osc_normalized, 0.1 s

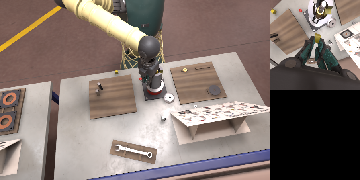R 782 -76 276, 0 0 -100, 71 70 0, 13. Base. Camera 1200 -154 993, -46 1 -89, 13 99 -6

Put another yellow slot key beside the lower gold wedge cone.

[-0.085, 0.034, 0.014, 0.001, 0.008, -0.079, 0.85, 0.000, 0.000, 0.000]
